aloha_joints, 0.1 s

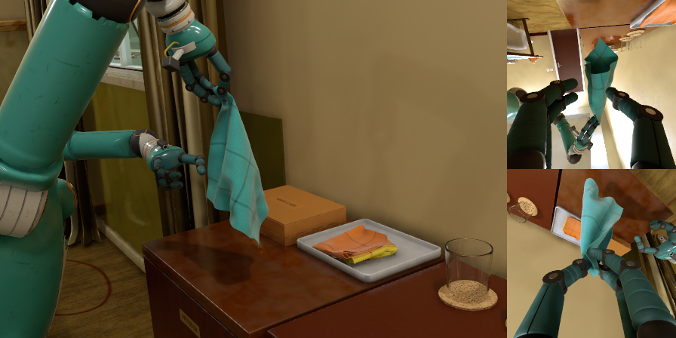R joints -4 147 64 108 120 -71 -58, 448 -119 382, 48 11 -87, -51 84 -17, 0, tips 0 -4 146, 12 5 147, -12 3 147. L joints 56 70 -38 115 146 -37 -172, 445 54 195, 4 -99 -15, 99 2 13, 40, tips 0 29 146, 12 -28 147, -12 -28 147. Torso joints 421. Base. Camera -33 -1063 520, 48 84 -26, 86 -51 -7
[0.980, 1.221, -0.667, 2.013, 2.555, -0.642, -3.000, 0.32, 0.000, 0.029, 0.146, 0.012, -0.028, 0.147, -0.012, -0.028, 0.147, -0.074, 2.560, 1.118, 1.893, 2.093, -1.232, -1.015, 0.00, 0.000, -0.004, 0.146, 0.012, 0.005, 0.147, -0.012, 0.003, 0.147, 0.421, 0.000, 0.000, 0.000]

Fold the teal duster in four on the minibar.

[0.963, 1.207, -0.646, 2.014, 2.533, -0.646, -2.987, 0.32, 0.000, 0.029, 0.146, 0.012, -0.028, 0.147, -0.012, -0.028, 0.147, -0.115, 2.557, 1.170, 1.888, 2.070, -1.252, -0.997, 0.00, 0.000, 0.013, 0.137, 0.012, -0.008, 0.141, -0.012, -0.010, 0.140, 0.421, 0.000, 0.000, 0.000]
